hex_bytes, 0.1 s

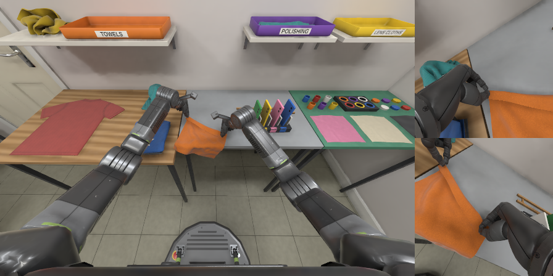R 79 548 468, -21 97 -10, 0 10 99, 0, tips 14 41 124, 17 51 125, 6 45 63, -10 43 56, -22 42 51. L -111 517 584, 17 98 0, 0 0 -100, 0, tips 16 -38 123, 17 -53 124, 6 -45 63, -10 -43 56, -22 -42 51. Base. Head 0 47. Camera 564, 0 78 63, 100 0 0

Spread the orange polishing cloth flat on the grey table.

8018197FF800800800FFF800800800800800800800800800800800800800800800800800800800800800FEC800800800800800800800800800800800800800800800800800800800800
